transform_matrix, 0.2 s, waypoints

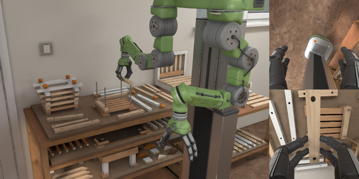R 74 -649 224, 10 2 -99, 100 0 10, 24, tips 18 -20 146, 18 20 146, -18 19 146, -18 -20 147. L 264 190 153, 0 0 -100, 34 -94 0, 126, tips 18 74 147, 18 -74 147, -18 -74 147, -18 74 147. Base. Camera 931 962 770, -48 -81 -33, -86 50 1
right matrix: -0.004 0.995 0.099 0.074 1.000 0.002 0.022 -0.649 0.021 0.099 -0.995 0.224; gripper: 0.024; thumb: 0.018 -0.020 0.146; index: 0.018 0.020 0.146; middle: -0.018 0.019 0.146; ring: -0.018 -0.020 0.147
left matrix: 0.939 0.345 0.000 0.264 0.345 -0.939 0.001 0.190 0.000 -0.001 -1.000 0.153; gripper: 0.126; thumb: 0.018 0.074 0.147; index: 0.018 -0.074 0.147; middle: -0.018 -0.074 0.147; ring: -0.018 0.074 0.147
base: 0.000 0.000 0.000

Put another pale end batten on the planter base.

right matrix: -0.004 0.995 0.099 0.074 1.000 0.002 0.023 -0.649 0.023 0.099 -0.995 0.212; gripper: 0.009; thumb: 0.018 -0.011 0.144; index: 0.018 0.008 0.143; middle: -0.018 0.008 0.142; ring: -0.018 -0.007 0.142
left matrix: 0.939 0.345 0.000 0.264 0.345 -0.939 0.000 0.190 0.000 0.000 -1.000 0.153
